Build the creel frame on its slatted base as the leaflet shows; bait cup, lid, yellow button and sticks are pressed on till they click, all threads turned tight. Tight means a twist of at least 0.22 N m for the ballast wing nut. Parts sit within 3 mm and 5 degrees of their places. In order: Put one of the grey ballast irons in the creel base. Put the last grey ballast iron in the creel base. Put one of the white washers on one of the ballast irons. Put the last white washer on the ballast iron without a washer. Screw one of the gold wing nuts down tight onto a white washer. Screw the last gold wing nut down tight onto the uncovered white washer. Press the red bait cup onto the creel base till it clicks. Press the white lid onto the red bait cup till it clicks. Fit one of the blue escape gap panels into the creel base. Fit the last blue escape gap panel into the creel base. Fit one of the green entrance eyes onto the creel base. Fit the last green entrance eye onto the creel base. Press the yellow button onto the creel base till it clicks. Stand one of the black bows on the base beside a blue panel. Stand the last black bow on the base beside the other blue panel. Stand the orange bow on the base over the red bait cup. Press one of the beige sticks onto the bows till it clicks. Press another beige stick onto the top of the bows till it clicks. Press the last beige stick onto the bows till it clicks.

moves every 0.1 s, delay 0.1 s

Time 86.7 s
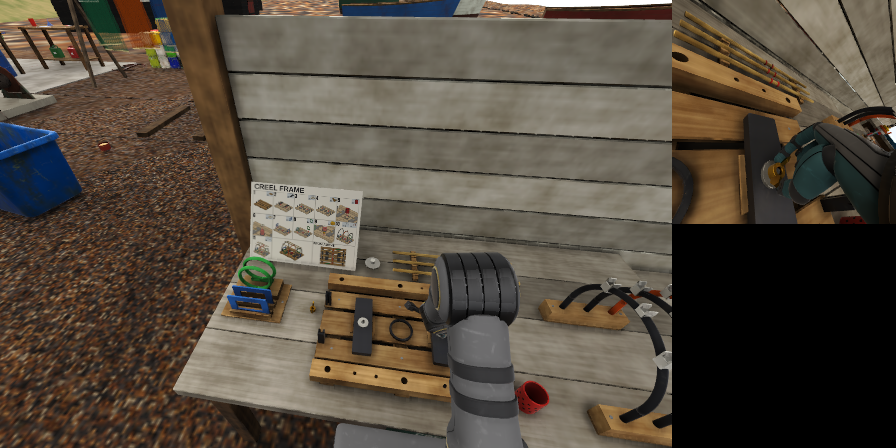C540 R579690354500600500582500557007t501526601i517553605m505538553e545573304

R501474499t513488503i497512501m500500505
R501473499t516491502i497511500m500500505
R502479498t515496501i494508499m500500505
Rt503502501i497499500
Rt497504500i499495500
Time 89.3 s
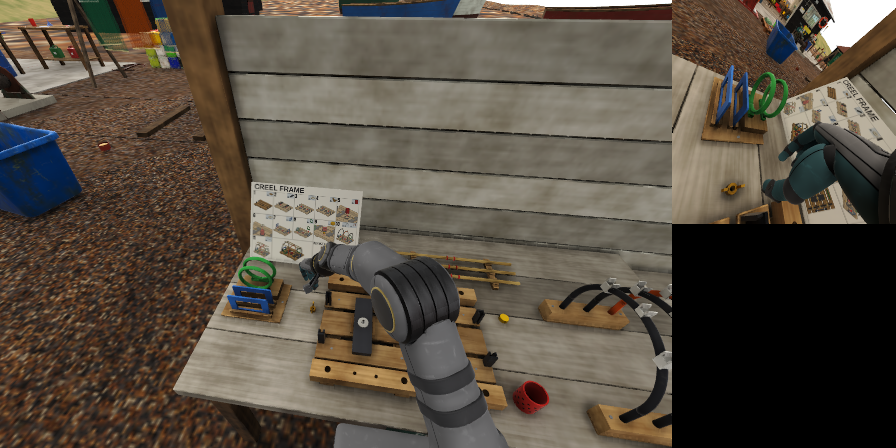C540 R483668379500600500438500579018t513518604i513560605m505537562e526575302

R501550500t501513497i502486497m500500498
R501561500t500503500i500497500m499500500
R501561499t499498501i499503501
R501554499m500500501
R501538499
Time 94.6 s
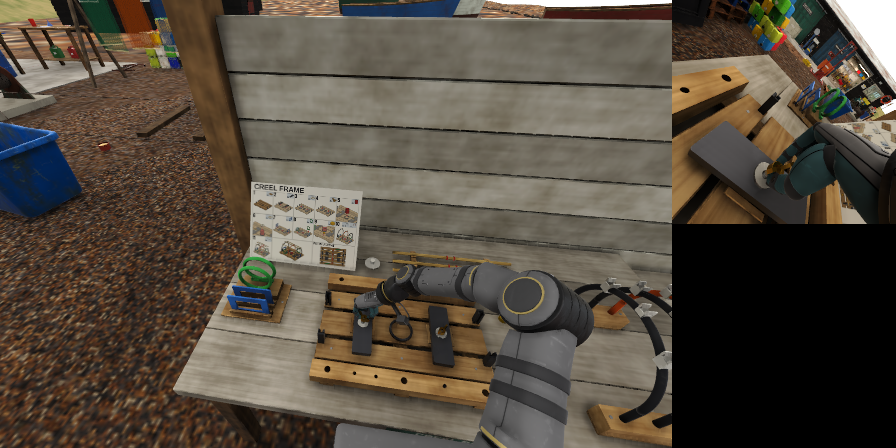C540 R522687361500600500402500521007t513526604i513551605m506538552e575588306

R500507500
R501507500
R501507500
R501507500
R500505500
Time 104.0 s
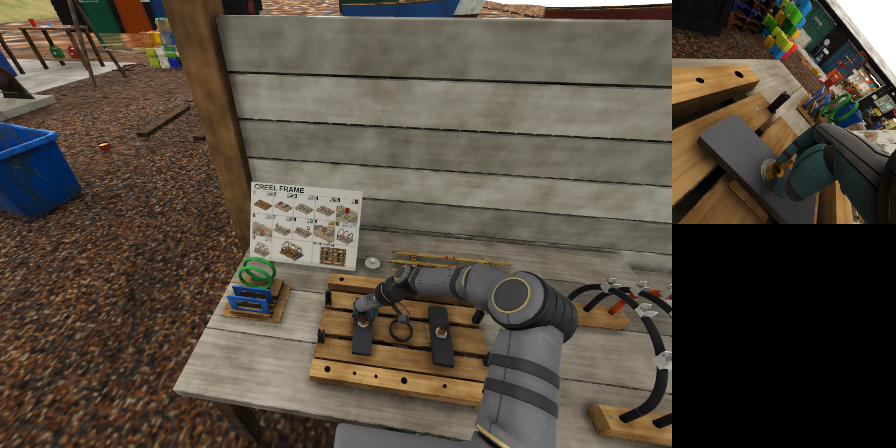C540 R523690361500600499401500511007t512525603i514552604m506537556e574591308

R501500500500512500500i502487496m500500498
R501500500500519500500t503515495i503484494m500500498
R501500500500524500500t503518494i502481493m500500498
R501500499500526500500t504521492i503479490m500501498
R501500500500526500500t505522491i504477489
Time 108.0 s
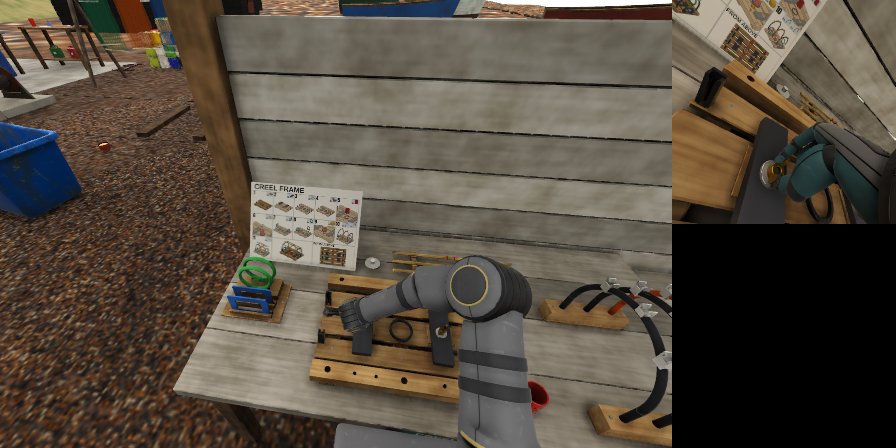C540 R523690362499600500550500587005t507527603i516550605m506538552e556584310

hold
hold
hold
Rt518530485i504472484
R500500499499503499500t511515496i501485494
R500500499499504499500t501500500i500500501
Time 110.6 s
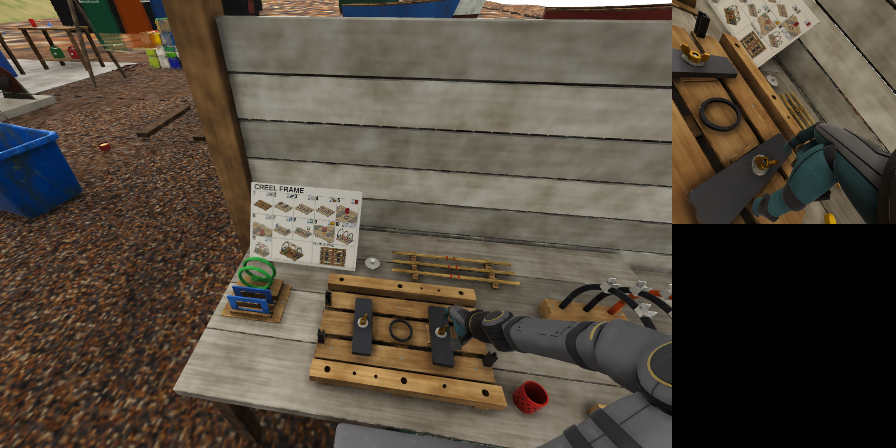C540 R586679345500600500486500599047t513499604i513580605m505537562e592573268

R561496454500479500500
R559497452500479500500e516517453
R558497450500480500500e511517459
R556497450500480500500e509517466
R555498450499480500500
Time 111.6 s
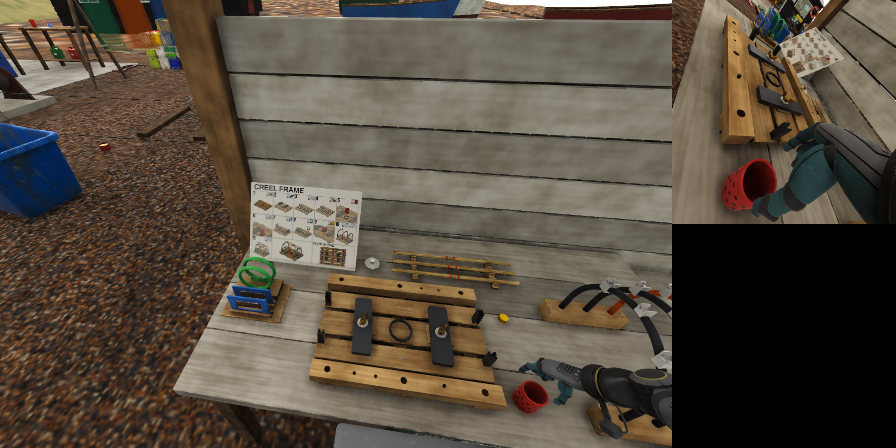C540 R624683313500600500443500582047t513499604i513580605m505537562e603589244

R501508500
hold
hold
hold
hold
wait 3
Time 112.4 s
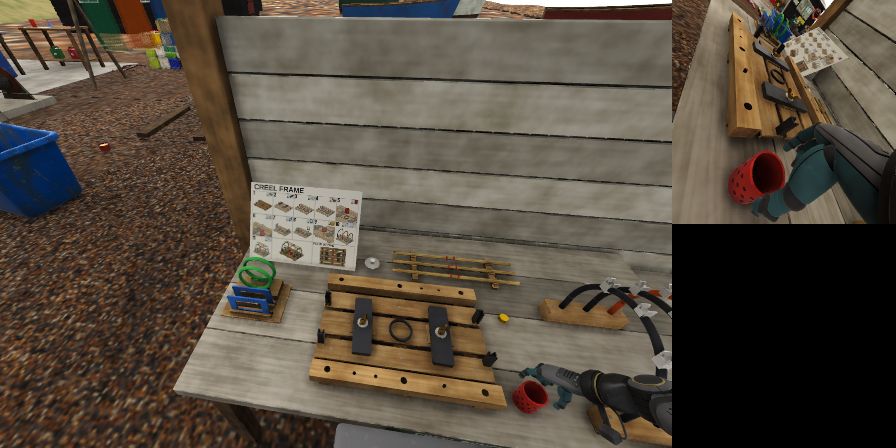C540 R624685313500600500442500582047t513499604i513580605m505537562e604590244

R499500501
hold
hold
R500500501
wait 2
R500507500
R500515499499501500500
R500522499
R500523499t500505500i500497500
R500517500t500507500i500495500
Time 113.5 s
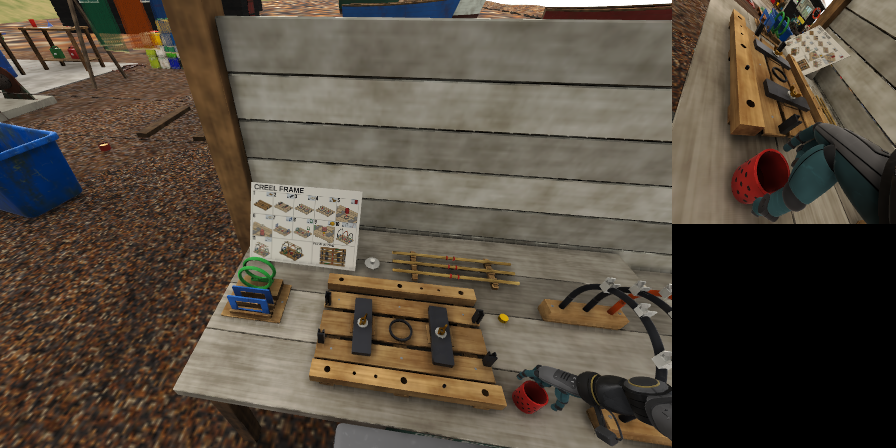C540 R624689312500600499443500582047t513499604i513580605m505537562e605593245

R500510500i500495500
Rt500506500i500495500
Rt500505500i500495500
Ri500495500
R500500501t500500501i500499500
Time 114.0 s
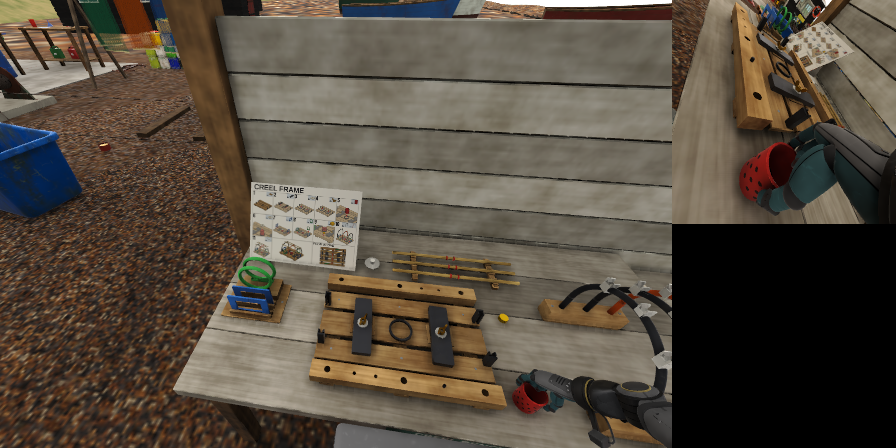C540 R624693312500600499443501582035t513507605i513572605m505537562e606595245

Rt501515499i501484499m500500499
Rt502531494i503470494m500500497
Rt503541488i504460488
Rm500500497
Rt504541486i503459486m500500497
Rt506540487
R500492500t508540487m500500497
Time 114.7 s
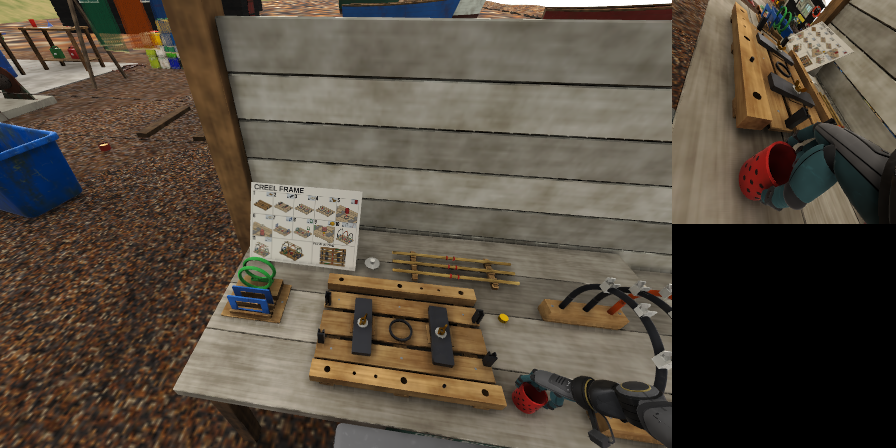C540 R624693312500600499443501582031t510510604i516571606m505537557e606595245

R500477501
R498458502
R496441503m500500498
R486438509500498500500
R470445519500497500500
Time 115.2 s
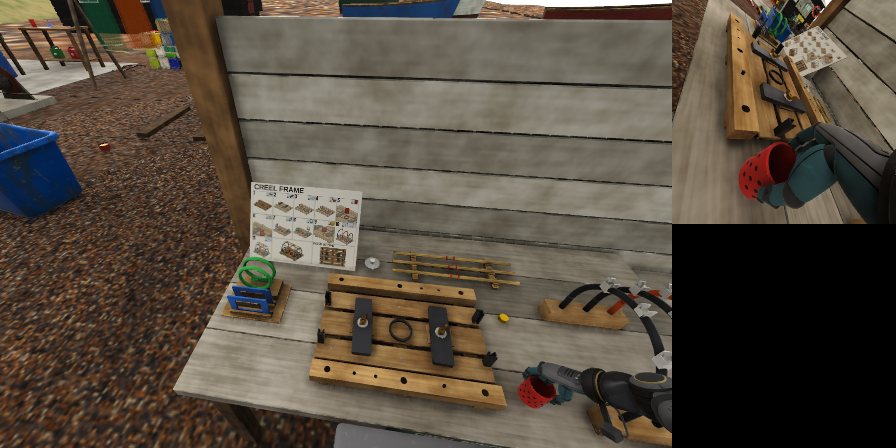C540 R623678313501600499443501582032t514510605i513571605m505537555e601585244

R453461529500495501500t504541486m500501498
R441478537500494501500
R436491540500493501500
R434500542500493500500
R433504542500493500500
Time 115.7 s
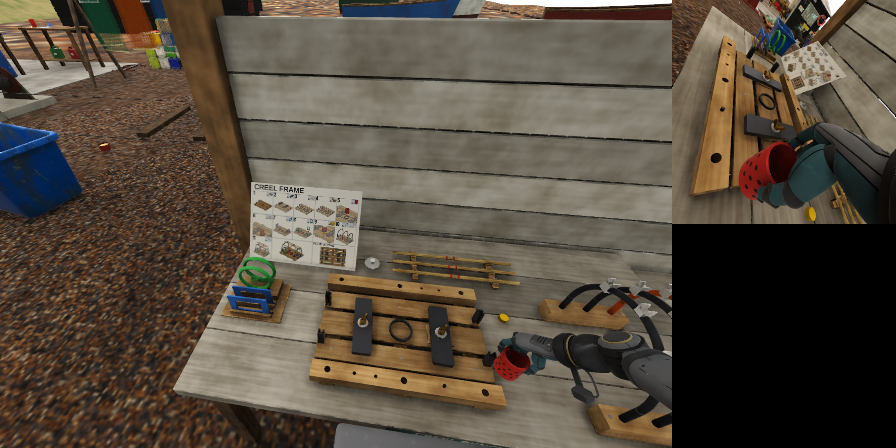C540 R603668326500600499437501578032t514510605i513571605m505538553e596575250

R432505542500493500500
R433506541500493500500
R433505541500494500500
R433506541500494500500
R433505542500494500500
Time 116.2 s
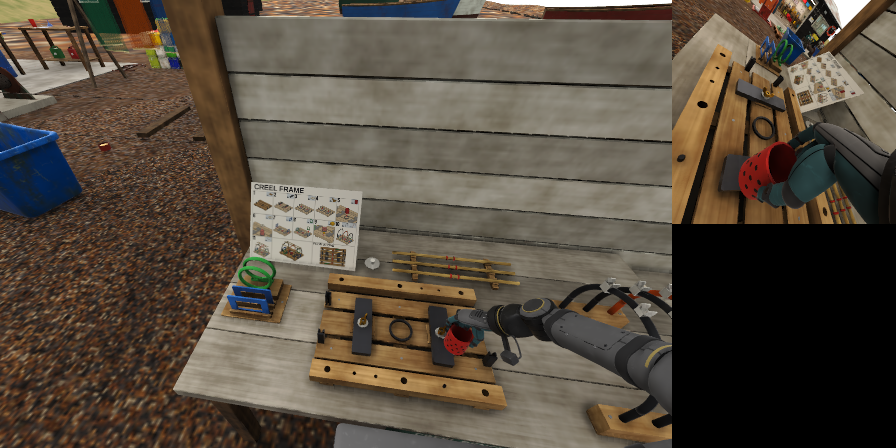C540 R577670342501600499430501572032t514510605i513571605m505538553e594574265

R434506542500493500500
R435507541500493501500
R445514534501494501500
R461522524
R478527513501498500500
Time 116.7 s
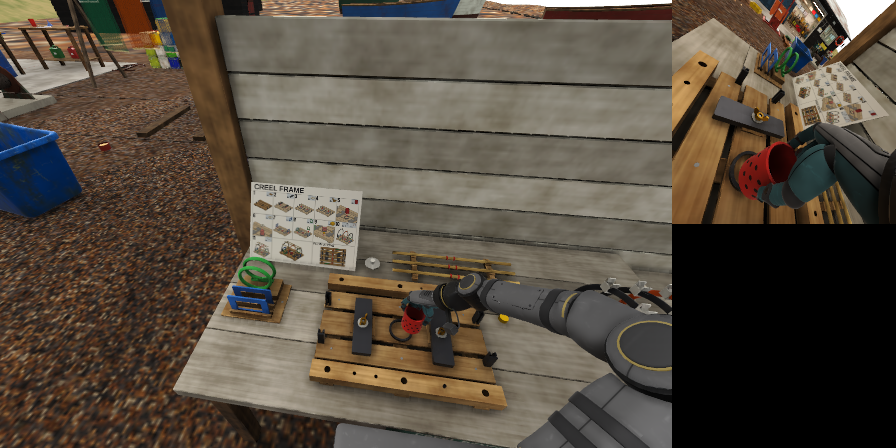C540 R553674356500600499424501565032t514510605i513571605m505538553e589577284

R491525505
R497518502
R500511500
R500506500t502540486
R500503500
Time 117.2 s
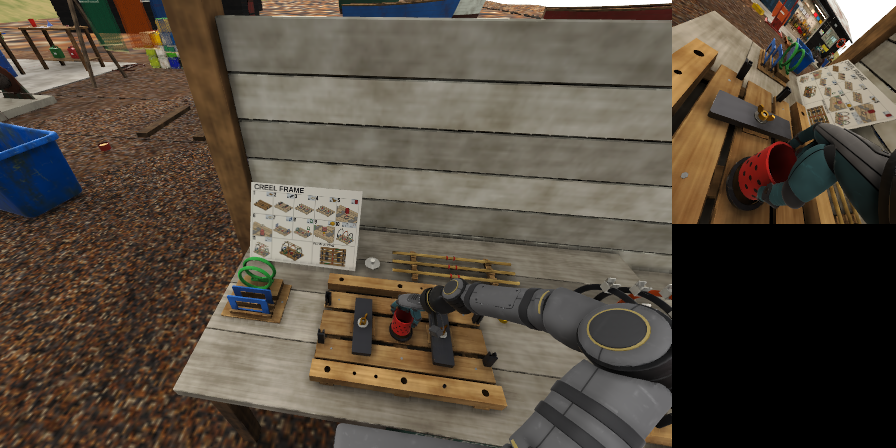C540 R551682358500600499424501565032t514510605i513571605m505538553e590582288

R500502500
hold
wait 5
R501500499
hold
hold
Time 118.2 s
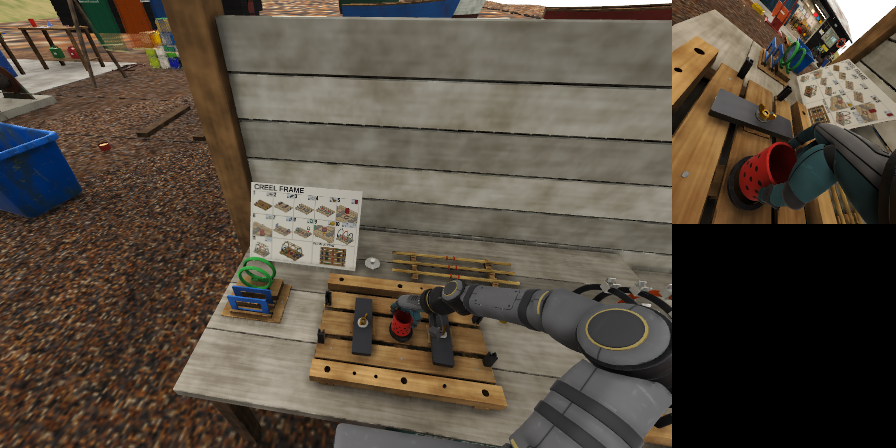C540 R551682358500600499424501565032t513510604i513571605m505538553e590582288

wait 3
R501501499501500500500
R502503498
R502505498
R501507499
R501508500
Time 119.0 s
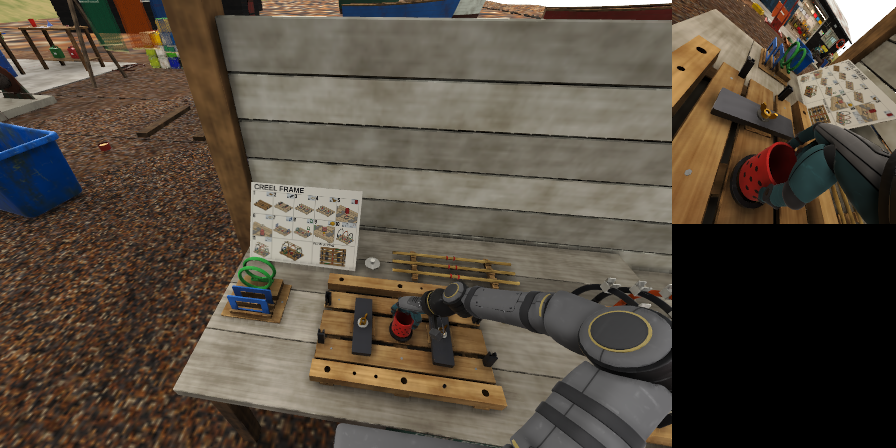C540 R551683357500600500424500565032t513510604i513571605m505538553e591583288

R500508501
R500507501
R500505500
hold
R500500500
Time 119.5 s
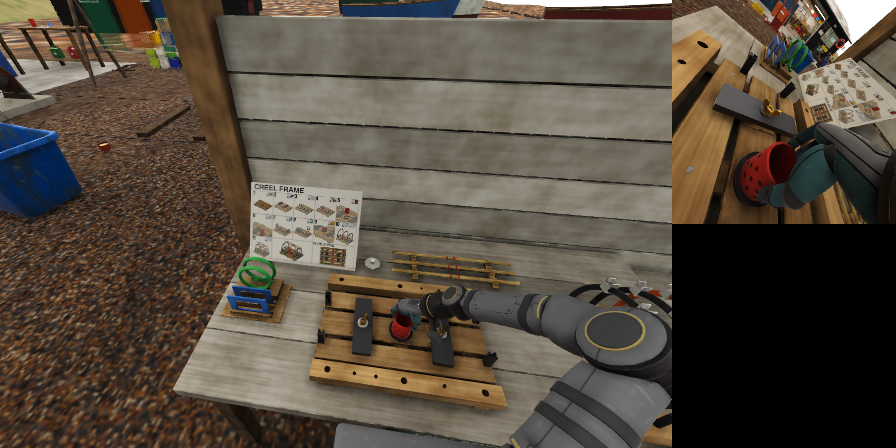C540 R551686357500600500424500565032t513510604i513571605m505538553e591585289

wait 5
R501503500
R501506500
R501508500
R500510500
R500512500
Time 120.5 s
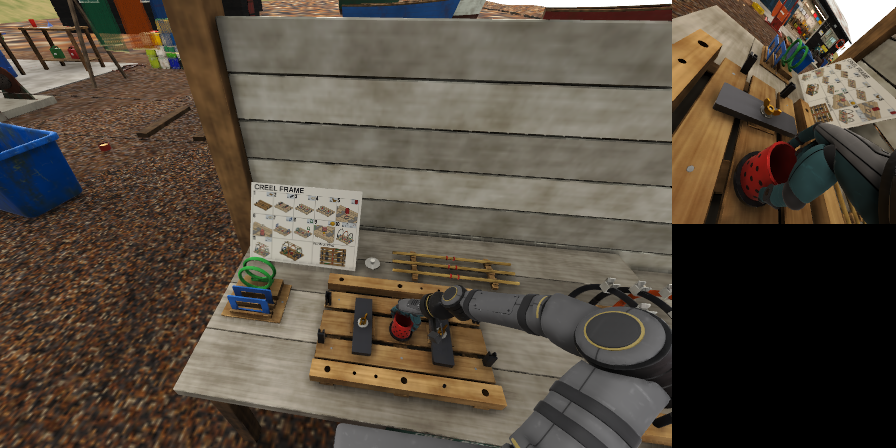C540 R551686358500600500424500565032t513510604i513571605m505538553e592585290

R501512500
R501512500
hold
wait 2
R501507499
R501503499
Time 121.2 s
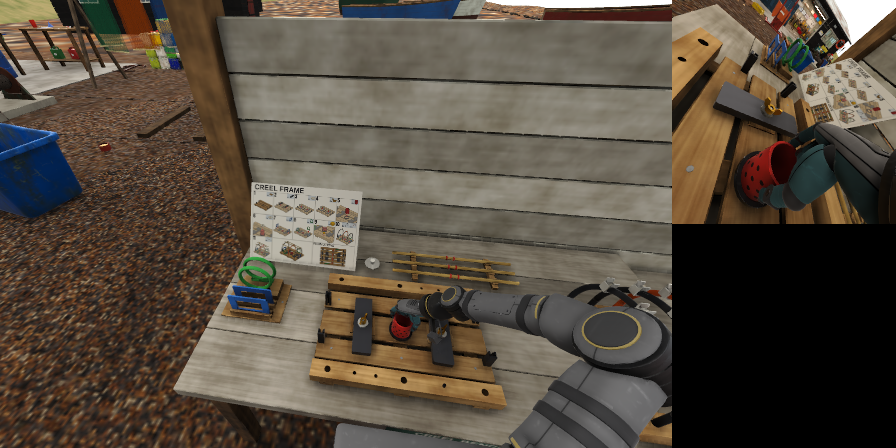C540 R551687358500600501424500565032t513509604i513570605m505538553e592586290

R501500499
R501498499t503532492i503468492
R501498500t501511499i501489499
Rt500499500i500501500
Rt500498500i500501500
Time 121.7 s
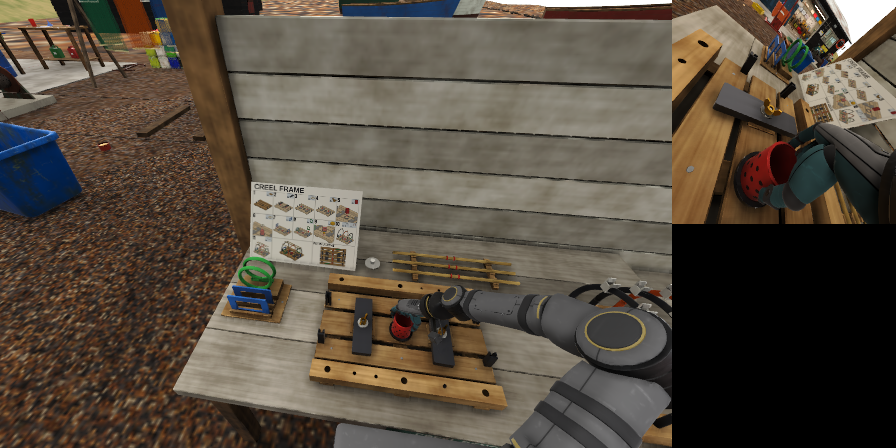C540 R551686357500600500424500565034t513509604i513572605m505538553e592585289

Rt500498500i500501500
Rt500498500i500501500
R501498500t500495499i500504500m500500501
R501490500t500490500i500511500m500499505
R500480500t500492500m500498506
R500472500i500504500m500499506
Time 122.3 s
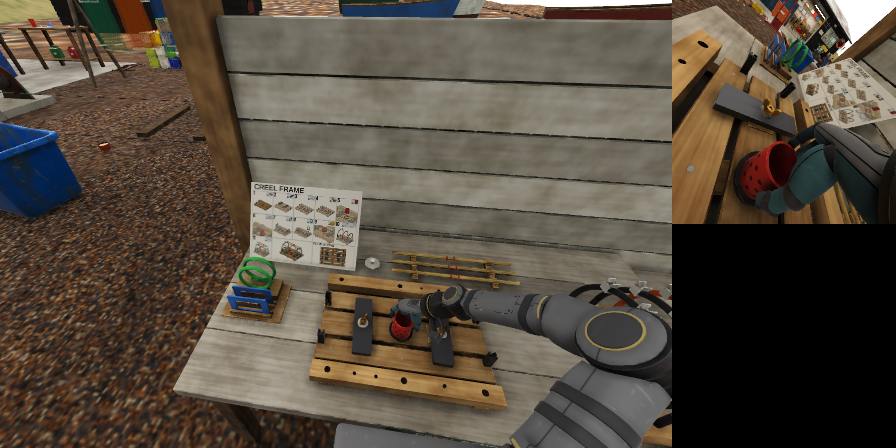C540 R552685357500600500424500565046t513501604i513581605m505537555e591584288

R500468499t500499500i500497500m500500505
R500468500t500501500i500495500
R500472500m500500503
R500480500
Rm500500501
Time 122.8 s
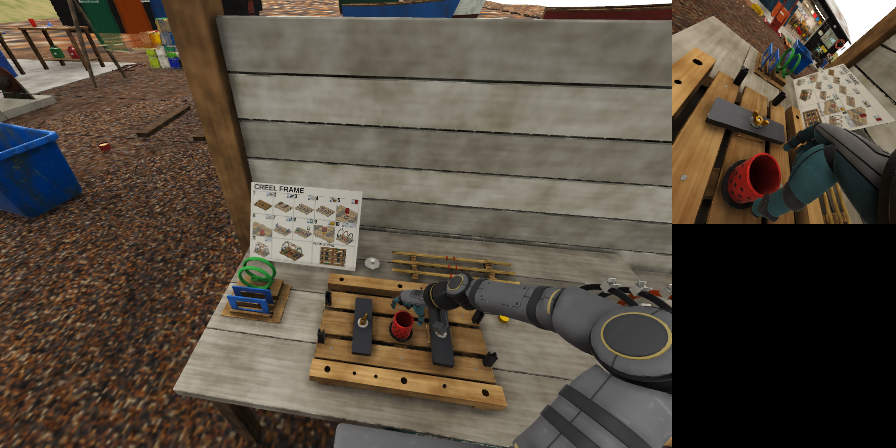C540 R552673357501600500424500565047t513499604i513579605m505536562e588576284

hold
hold
hold
B501501500
B505507500
B513518499
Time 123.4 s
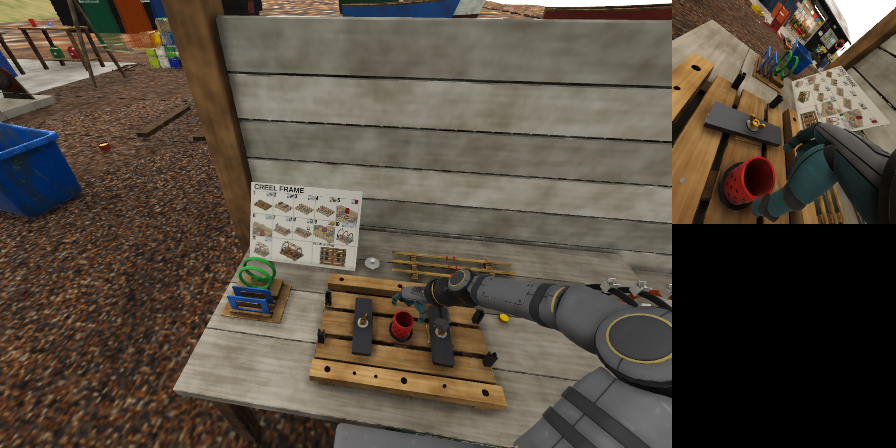C540 R551671357500600500424500565046t513499604i513579605m505536562e587576284

B523531499
B531542498
B536548498
B537549498
B534545499
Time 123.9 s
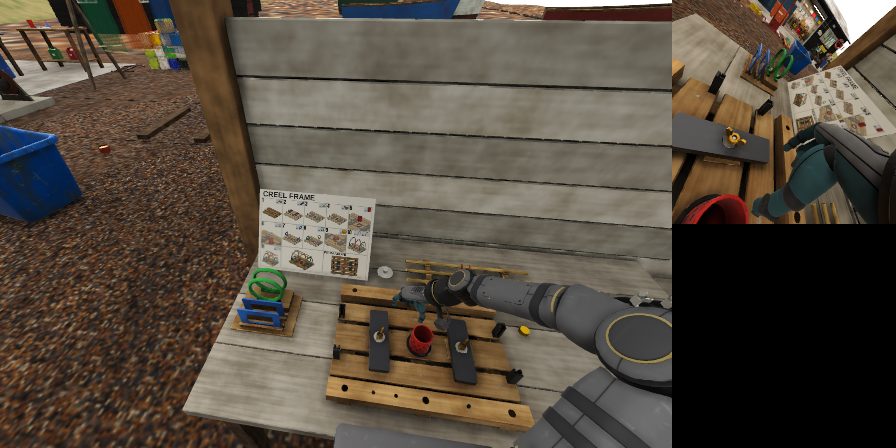C540 R551671357500600500424500565046t513499604i513579605m505536562e586576285

B528538499
B520527499
B510514499
hold
hold
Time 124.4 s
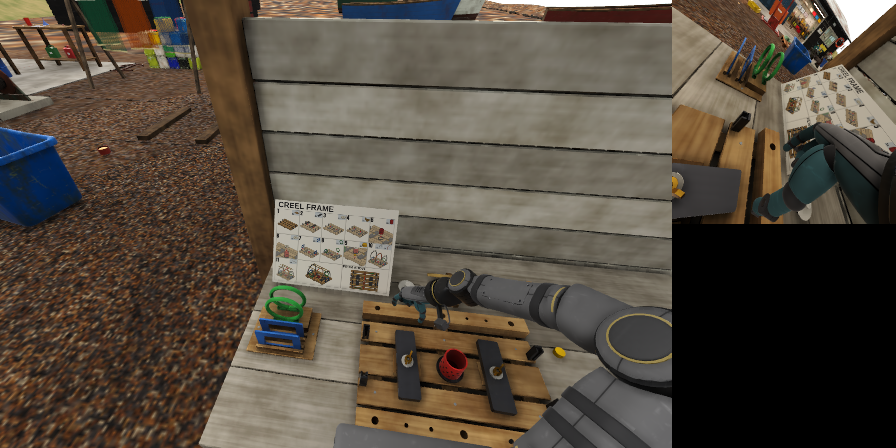C541 R552672357501600500424501565046t513499604i513579605m505536562e589576282

hold
hold
hold
hold
R504504512500504500500t500503500i500497500
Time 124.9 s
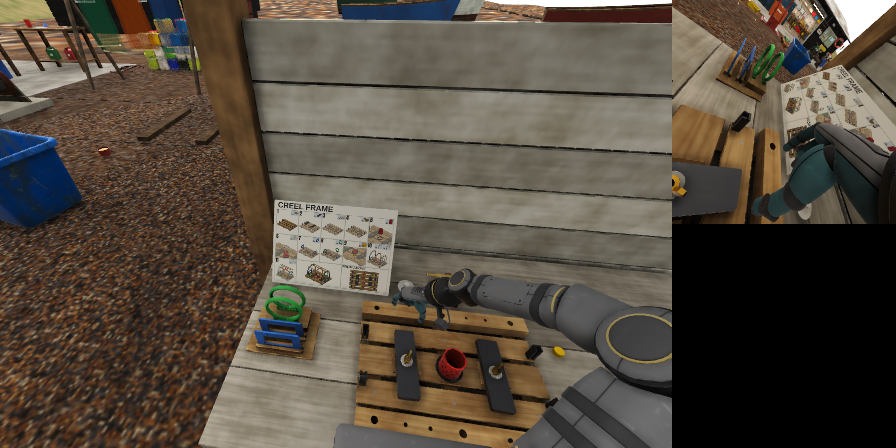C540 R551671357500600500424500565046t513499604i513579605m505536562e588576283

R508509525500508500500t500509500i500492500
R512514541500513500500t500514500i500487500
R515518552500516500500t500513500i500487500
R517520558500519500500t500511500i500487500
R518521561500520500500t500509500i500495500
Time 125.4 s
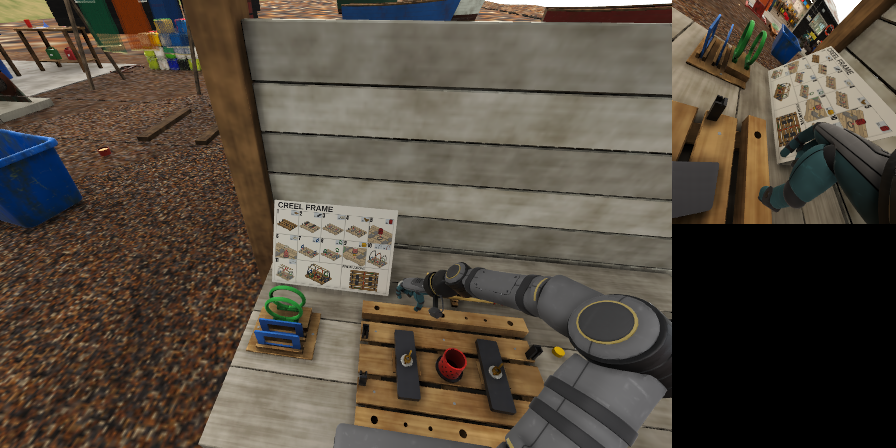C540 R556677371500600499435500576025t513513604i513564605m505536562e586582293

R518521561501520500500i500495500
R518522561501520500500t501505499i501491498m500500499
R518523560501519500500t500499500i499498500m500501500
R517526556501518500500t500504499i500496499
R512530541501514499500t501518496i501485496m500500498
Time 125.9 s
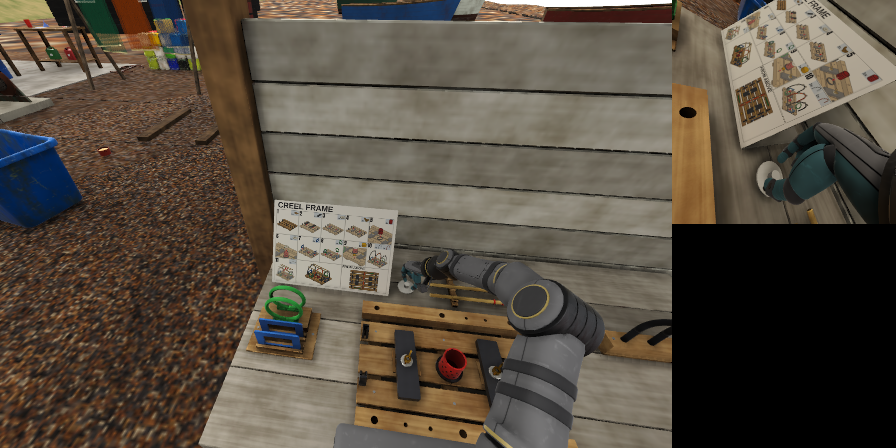C540 R563685395499600499457500590016t513519604i513558605m505537562e578595307

R507532525t500503500i500497500m500499500
R503525511t500496501i500505501m500500501
R502516504
R501508501
R501503500500500500500i499503501
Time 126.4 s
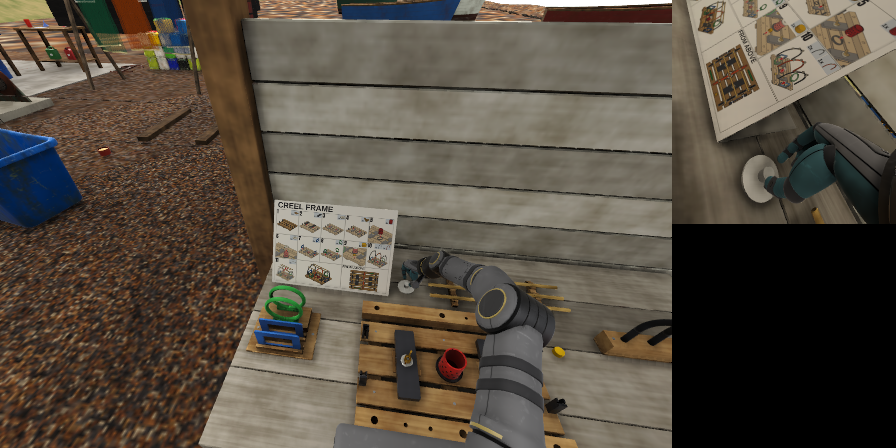C540 R564694401500600500464500593015t513520604i513558605m505537563e574604312

hold
hold
hold
R500510499
R500519499t500503500i500495499
R500520499t500505500i500493499
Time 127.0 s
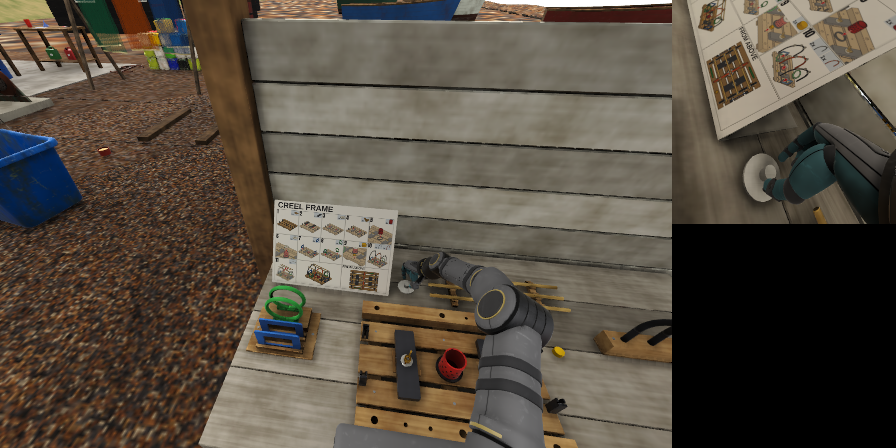C540 R564697401500600500464500593016t513519604i513559606m505537563e574606313

Ri500494500
R501505500t500504500i500496500
Rt500503500i501496500
Rt500503500i501495500
Rt500503500i501495500
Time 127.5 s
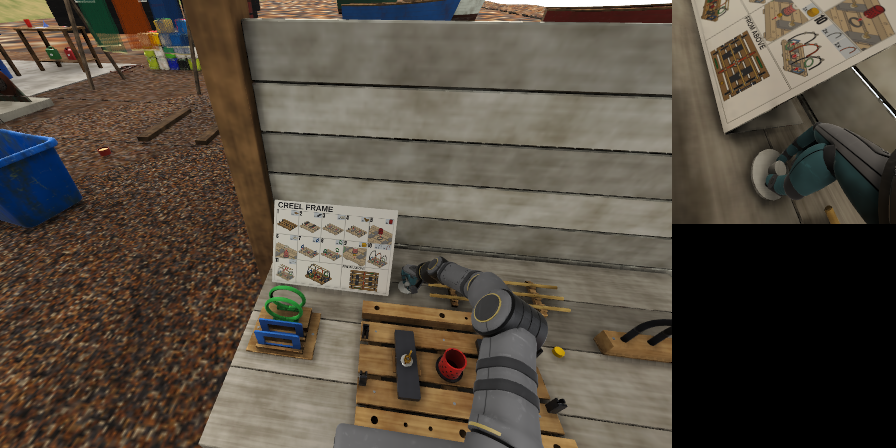C540 R565700401500600500464500593008t513525604i513552605m505537563e575609313

Rt500503499i500496499
Rt501514496i502488495m500500498
Rt503523491i504479490m500500497
Rt503526489i505477488
Rt503526489i505477489m500500497
R500500500m500500497
R500495500
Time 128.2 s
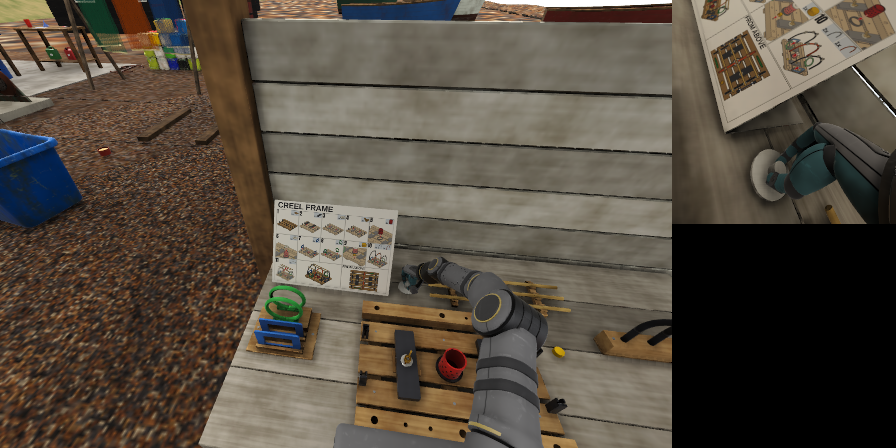C540 R565700401500600500464500593004t513527604i513550605m505537559e575609313

R500485500m500500497
R500471500
R500456500
R501448500i505476488m500500498
R500444500
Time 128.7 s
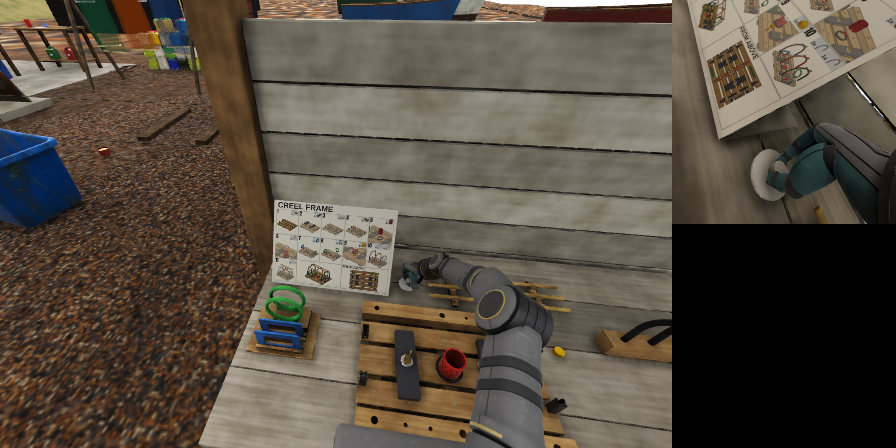C540 R565691401500600500464500593004t513527604i513550605m505537556e574601311

R500448500
R500456499m500500498
R500468500
hold
R500491500
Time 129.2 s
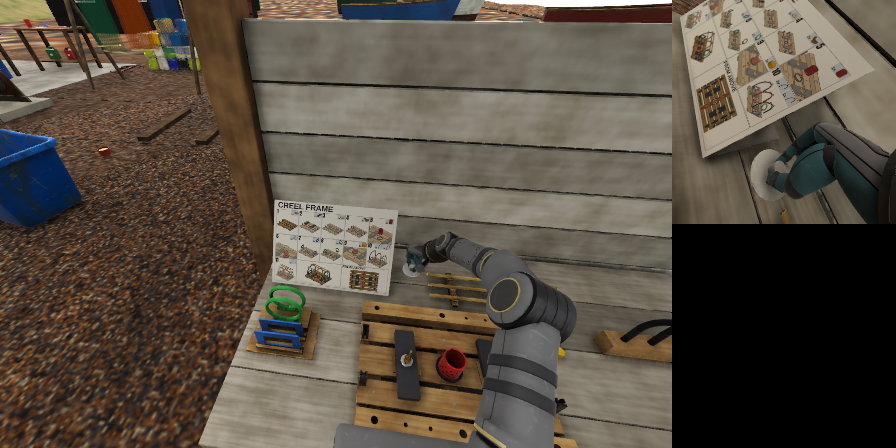C540 R565674401500600500464500593004t513527604i513550605m505537553e573591308

hold
hold
hold
B499500500
B493505500
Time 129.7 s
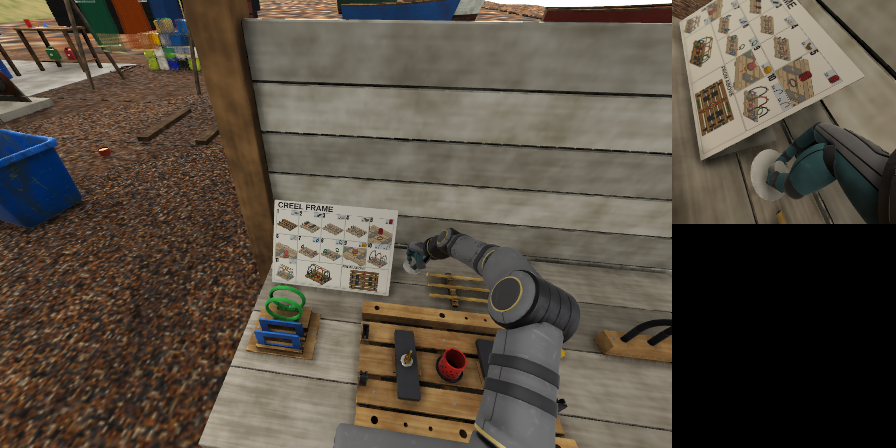C540 R564673401500600500464500593004t513527604i513550605m505537553e573590308

B482513499
B469524499
B459531499
B453536499
B451537498
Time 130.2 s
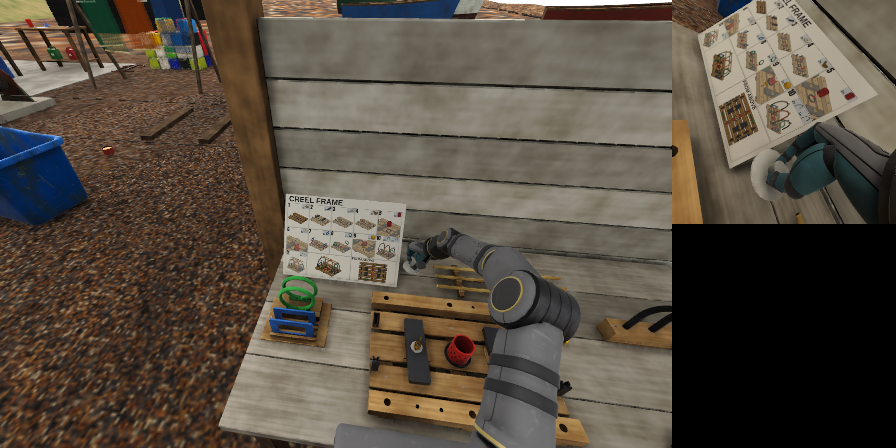C540 R564673401500600500464500593004t513527604i513550605m505537553e573590308

B454535498
B461529499
B472521500
B485511500
hold
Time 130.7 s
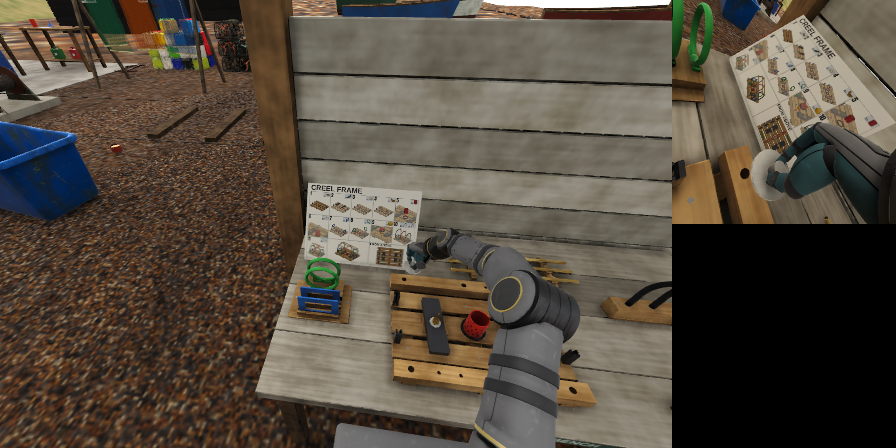C540 R565672401500600500464500593004t513527604i513550605m505537553e574590309

hold
hold
hold
hold
hold
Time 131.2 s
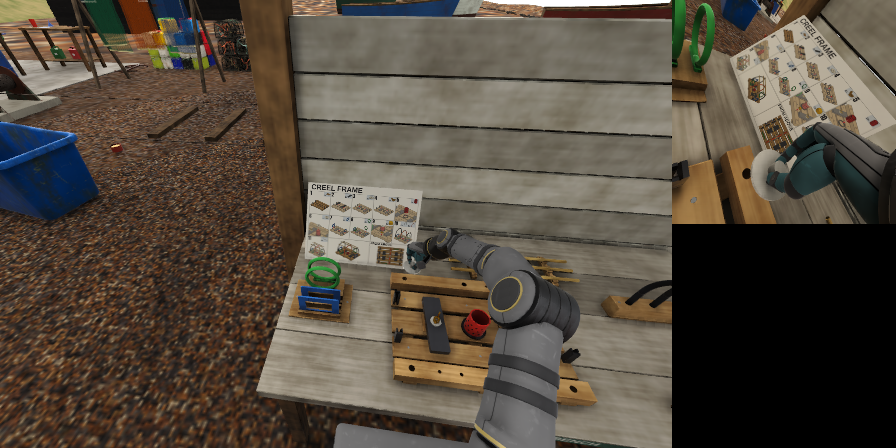C540 R565673401500600500464500593004t513527604i513550605m505537553e573590308

R510498490500502500500
R521496480500503500500
R534494466500506500500
R542493458500507500500
R546492453500508500500
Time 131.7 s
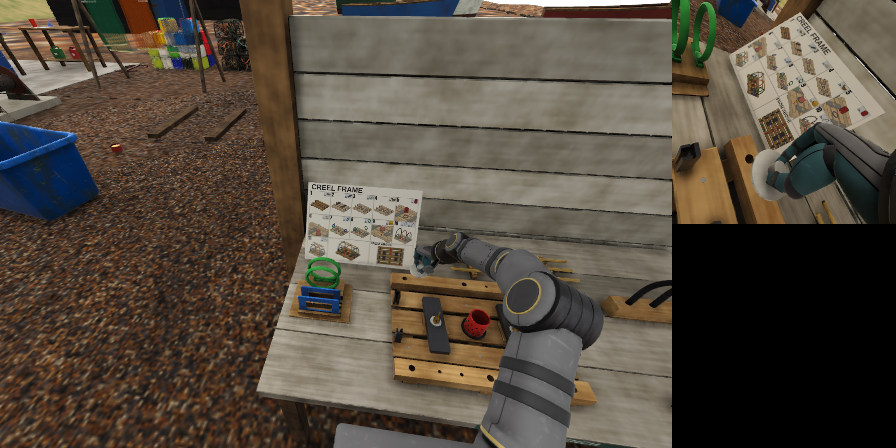C540 R573671393500600500468500595004t513527604i513550605m505537553e578585302

R548491451500508500500
R549491451500508500500
R550492450499508500500
R550492451499508500500
R549492451499508501500
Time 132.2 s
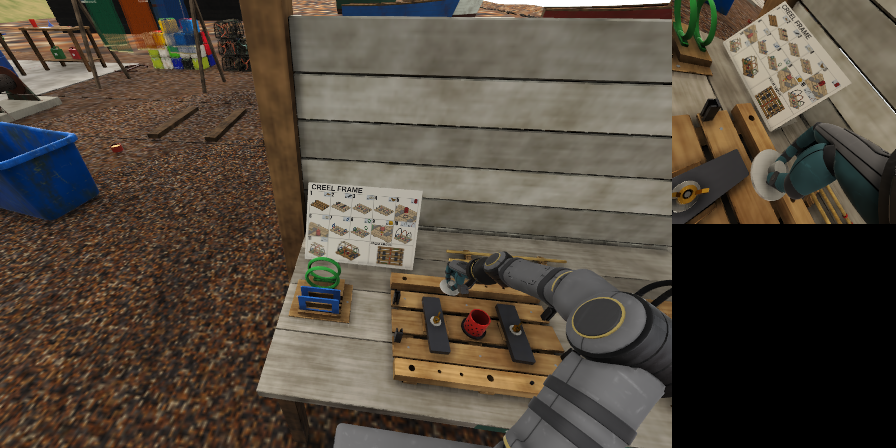C540 R590668376500600501478500598004t513527604i513550605m505537553e585578289

R546496453500508500500
R542502457500507500500
R530511470500505500500
R517519483
R507521494
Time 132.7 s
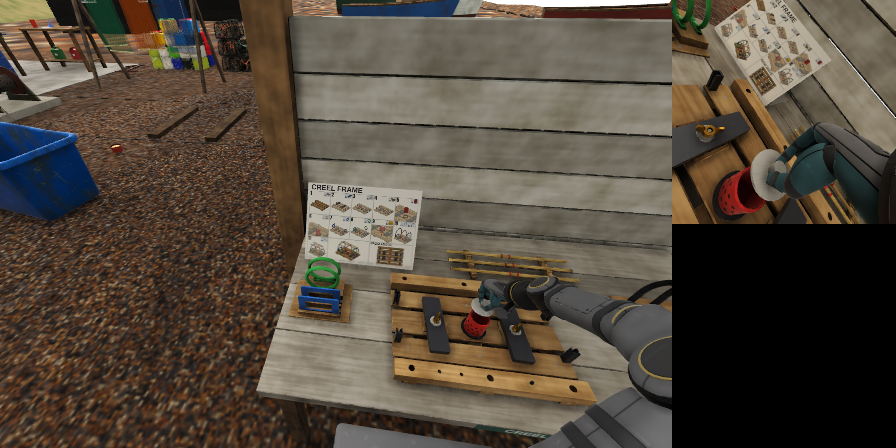C540 R606670360500600501487499599004t513527604i513550605m505537553e592576275

R502519498
R501513500
R500508500
hold
R500502501
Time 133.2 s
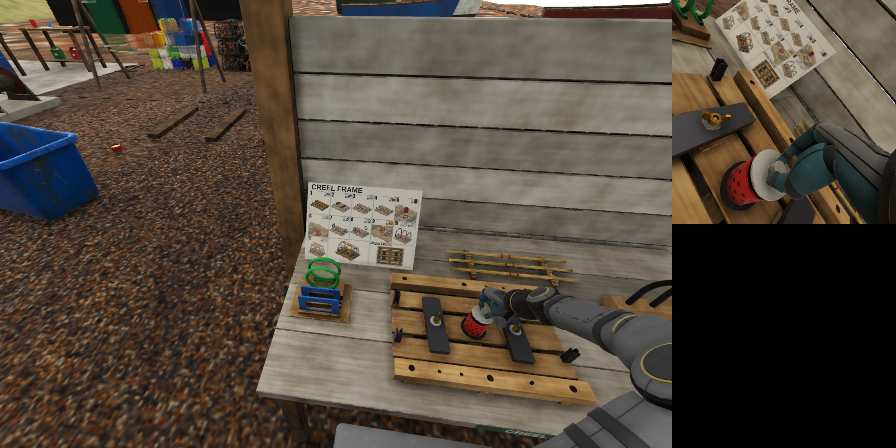C540 R607675359500600500488500599004t513527604i513550605m505537553e595579275

hold
hold
R500500500
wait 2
R500501500
R499502501501500502500
R499504501
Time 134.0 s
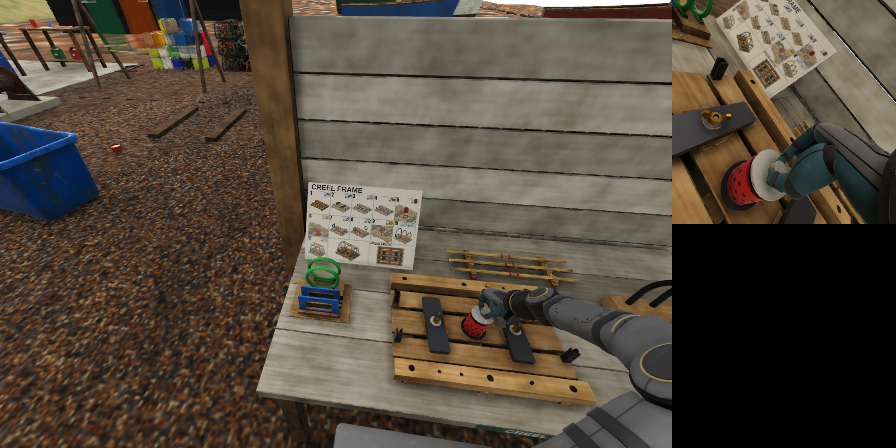C540 R607676359500600500488500599004t513527604i513550605m505537553e595579275

R500505501
R500507501
R500508500
R500508500
R500507500
